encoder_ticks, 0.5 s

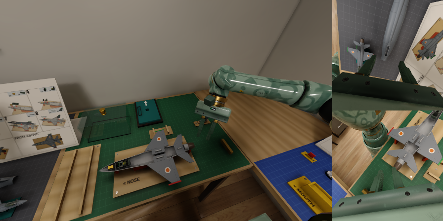R joints 93 62 -84 110 153 -108 124, 395 -230 919, -40 37 -84, 67 74 1, 24. L joints 97 78 -86 87 123 -107 -44, 480 519 904, 1 -1 -100, 100 5 1, 64. Torso joints 248. Base. Camera 185 -23 1287, 70 -20 -68, -28 -96 0
3101,2750,1087,3300,3785,821,3456,24,3150,2930,1067,3041,3452,829,1552,64,248,0,0,2048

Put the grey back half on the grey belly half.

3147,2701,1069,3301,3807,592,3277,24,3066,2912,1082,2851,3408,927,1299,64,248,0,0,2048
